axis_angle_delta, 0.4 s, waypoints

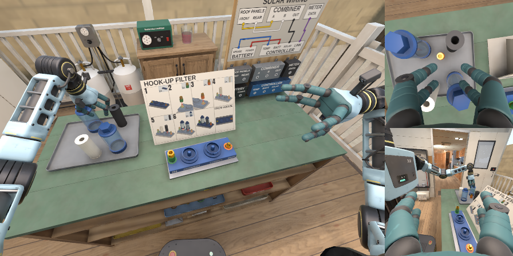R 391 -263 1235, -9 99 -7, 99 9 6, 112, tips 19 -66 131, 19 66 131, -19 66 131, -19 -66 131. L 608 372 1054, 26 1 -96, 6 -100 1, 42, tips 19 29 131, 19 -29 131, -19 -29 131, -19 28 131. Base. Camera 131 -3 1486, 65 -2 -76, -3 -100 0

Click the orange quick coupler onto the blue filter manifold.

right position: 0.0 0.0 0.0; rotation: 0.07 -0.44 0.90 0.1; thumb: 0.0 0.0 0.0; ring: 0.0 0.0 0.0
left position: 1.9 3.0 -3.6; rotation: 0.07 0.23 0.97 6.5; gripper: 4.2; thumb: 0.0 0.1 0.0; index: 0.0 0.0 0.0; middle: 0.0 0.0 0.0; ring: 0.0 0.0 0.0
